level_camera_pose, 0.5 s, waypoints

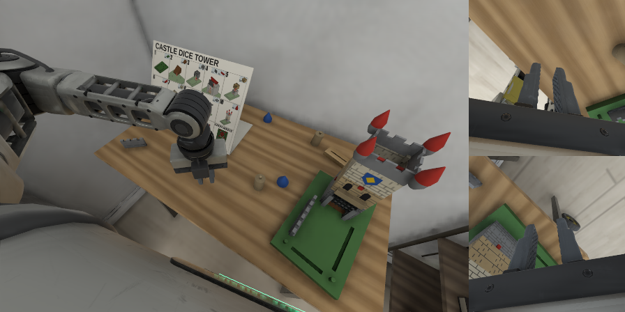R 476 319 104, 3 100 1, 46 0 -89, 26. L -72 393 228, 0 100 1, 99 0 14, 18. Base. Head 20 53. Camera 525, 0 79 61, 100 0 0
R619580276503600501546500411026 L482598307500600501599500514018 B500500500 E500500

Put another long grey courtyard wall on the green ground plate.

R627596298507600506569500427026 E499500
